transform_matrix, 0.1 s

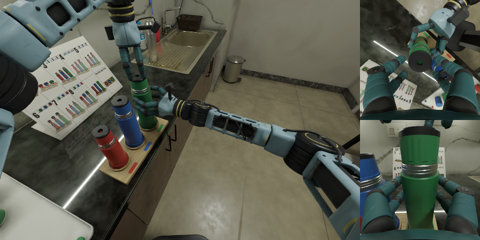R 568 122 1021, 42 91 0, 91 -42 0, 60, tips 19 -38 131, 19 38 131, -19 38 131, -19 -38 131. L 569 127 1135, 0 0 -100, -97 -23 0, 57, tips 19 36 131, 19 -36 131, -19 -36 131, -19 36 131. Base. Camera 134 -2 1367, 68 -2 -74, -3 -100 0
right matrix: -0.001 0.907 0.421 0.568 -0.001 -0.421 0.907 0.122 1.000 0.001 0.001 1.021; gripper: 0.060; thumb: 0.019 -0.038 0.131; index: 0.019 0.038 0.131; middle: -0.019 0.038 0.131; ring: -0.019 -0.038 0.131
left matrix: 0.233 -0.973 -0.001 0.569 -0.973 -0.233 0.001 0.127 -0.001 0.001 -1.000 1.135; gripper: 0.057; thumb: 0.019 0.036 0.131; index: 0.019 -0.036 0.131; middle: -0.019 -0.036 0.131; ring: -0.019 0.036 0.131
base: 0.000 0.000 0.000

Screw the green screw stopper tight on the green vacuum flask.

right matrix: 0.000 0.907 0.421 0.568 -0.002 -0.421 0.907 0.122 1.000 -0.001 0.002 1.021; gripper: 0.045; thumb: 0.019 -0.019 0.127; index: 0.019 0.009 0.124; middle: -0.019 0.009 0.124; ring: -0.019 -0.010 0.124
left matrix: 0.233 -0.972 -0.001 0.568 -0.972 -0.233 0.001 0.131 -0.001 0.001 -1.000 1.136; gripper: 0.054; thumb: 0.019 0.030 0.131; index: 0.019 -0.031 0.131; middle: -0.019 -0.030 0.131; ring: -0.019 0.030 0.131
